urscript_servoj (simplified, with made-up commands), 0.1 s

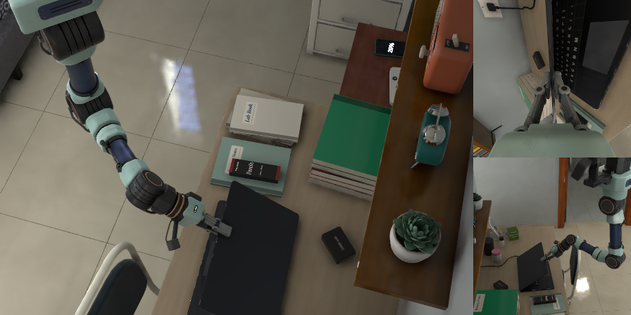R joints 83 -17 114 40 -61 37, 172 -352 878, 62 -50 -60, -47 38 -80, 6. Torso joints 323. Base. Camera -67 -994 2418, 20 46 -86, 91 -42 -1
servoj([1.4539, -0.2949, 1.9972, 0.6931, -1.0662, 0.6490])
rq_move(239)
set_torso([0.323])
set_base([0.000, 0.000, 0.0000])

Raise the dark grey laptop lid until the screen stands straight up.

servoj([1.3197, -0.1484, 2.0707, 0.4261, -1.3367, 0.9432])
rq_move(254)
